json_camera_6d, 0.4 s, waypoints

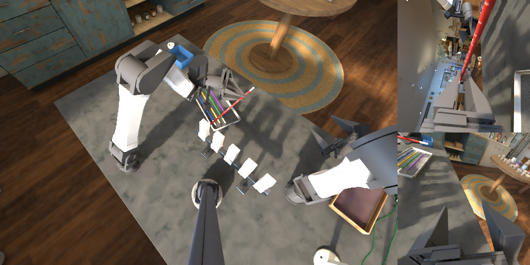R 430 -26 590, -27 -62 74, 77 -60 -22, 75. L 159 -131 636, 97 22 -12, 0 47 88, 15. Camera 627, 0 -48 -88
{"right": {"position": [0.430, -0.026, 0.590], "rotation": [-0.574, -0.511, -0.640, 0.773, -0.597, -0.216], "gripper": 0.075}, "left": {"position": [0.159, -0.131, 0.636], "rotation": [-0.249, 0.857, -0.452, 0.004, 0.467, 0.884], "gripper": 0.015}}

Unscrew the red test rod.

{"right": {"position": [0.430, -0.026, 0.590], "rotation": [-0.574, -0.512, -0.639, 0.773, -0.597, -0.216], "gripper": 0.075}, "left": {"position": [0.159, -0.132, 0.634], "rotation": [-0.251, 0.831, -0.497, 0.058, 0.525, 0.849], "gripper": 0.000}}
